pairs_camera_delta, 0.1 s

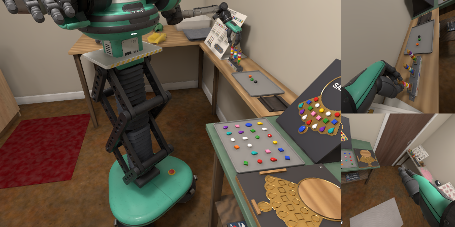R -223 -162 394, 4 83 55, 70 37 -61, 30, tips 55 104 74, 27 143 97, 5 153 102, -18 145 97, -40 123 85. L 385 -427 1379, 5 83 55, -76 -33 57, 5, tips 17 -35 124, 21 -58 126, 4 -52 124, -12 -49 122, -28 -51 109. Base. Camera 1334, -4 -84 -55

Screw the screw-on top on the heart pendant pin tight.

R: position x=+0 y=+0 z=+0 grip=-1 index index_x=+0 index_y=+0 index_z=+0 middle middle_x=+0 middle_y=+0 middle_z=-1 ring ring_x=+0 ring_y=+0 ring_z=+0 little little_x=+0 little_y=+0 little_z=+0 | L: position x=+1 y=+0 z=+1 rotation rx=+0.4 ry=+8.4 rz=+5.5 grip=-5 thumb thumb_x=-1 thumb_y=-11 thumb_z=-3 index index_x=-1 index_y=+11 index_z=-4 middle middle_x=+0 middle_y=+1 middle_z=-1 ring ring_x=+0 ring_y=+0 ring_z=+0 little little_x=+0 little_y=+0 little_z=+0 | base forward=+0 left=+0 turn_left=+0.0
